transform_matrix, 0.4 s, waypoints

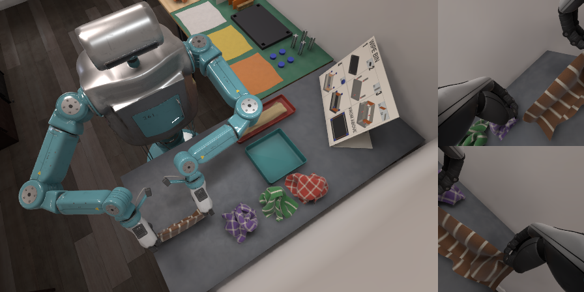R 553 -231 881, 5 0 -100, 100 1 5, 0, tips 16 43 122, 22 57 124, 4 57 123. L 552 -28 881, 4 0 -100, -100 -1 -4, 0, tips 15 -46 122, 20 -54 124, 4 -51 123. Base. Camera 757 -40 1781, -40 19 -90, 51 86 -5
right matrix: -0.005 0.999 0.046 0.553 1.000 0.005 -0.001 -0.231 -0.001 0.046 -0.999 0.881; gripper: 0.000; thumb: 0.016 0.043 0.122; index: 0.022 0.057 0.124; middle: 0.004 0.057 0.123
left matrix: 0.010 -0.999 0.044 0.552 -1.000 -0.011 -0.003 -0.028 0.003 -0.044 -0.999 0.881; gripper: 0.000; thumb: 0.015 -0.046 0.122; index: 0.020 -0.054 0.124; middle: 0.004 -0.051 0.123
base: 0.000 0.000 0.000

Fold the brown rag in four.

right matrix: -0.006 0.996 0.089 0.530 1.000 0.006 -0.001 -0.232 -0.002 0.089 -0.996 0.881; thumb: 0.016 0.051 0.119; index: 0.021 0.049 0.121; middle: 0.004 0.056 0.123
left matrix: 0.010 -0.996 0.086 0.529 -1.000 -0.010 0.001 -0.028 0.000 -0.086 -0.996 0.881; thumb: 0.015 -0.042 0.125; index: 0.021 -0.054 0.125; middle: 0.004 -0.052 0.125
